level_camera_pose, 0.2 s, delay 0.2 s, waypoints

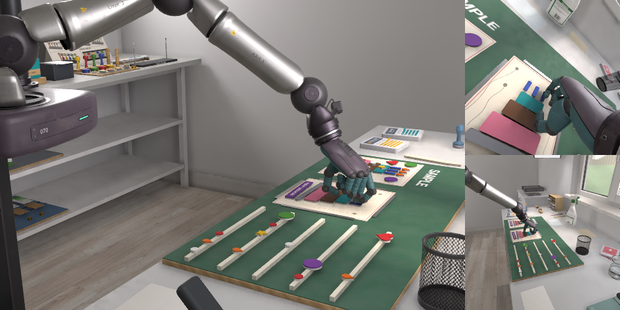R 232 447 1192, -13 99 8, 84 15 -52, 18, tips 17 23 107, 17 70 108, 7 44 70, -10 40 61, -22 40 55. Camera 1216, 0 28 96, 100 1 0
R558612548487599508584515448018t500500500i500500500m500500500r500500500l500500500

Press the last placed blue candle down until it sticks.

R558615548487599508584515448018i500500501m500500504r500500502l501499503
